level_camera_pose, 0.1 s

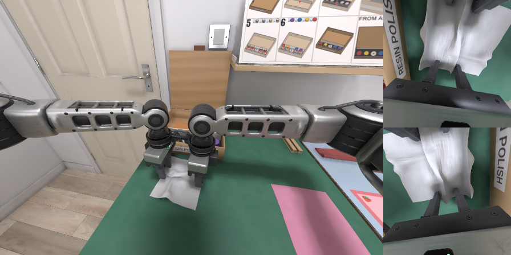R 26 353 253, 0 100 0, 25 0 97, 34. L -88 353 282, 0 100 0, -25 0 -97, 37. Base. Head 3 33. Camera 366, 0 55 84, 100 0 0
R506588313500600500525500597034 L478588321500600500475500403037 B500500500 E500500

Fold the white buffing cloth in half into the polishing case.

R506589313500600499525501597030 L478589321500600500475500403030
